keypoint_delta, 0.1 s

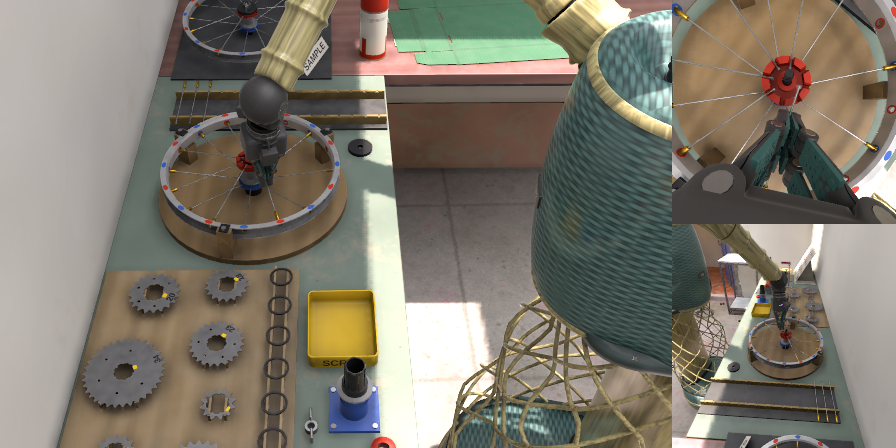R -148 1015 1135, -8 97 25, 95 0 32, 1. Base. Camera 1130, 0 72 70, 100 0 0

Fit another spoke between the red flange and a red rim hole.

R499502498506501500497500497 B500500500
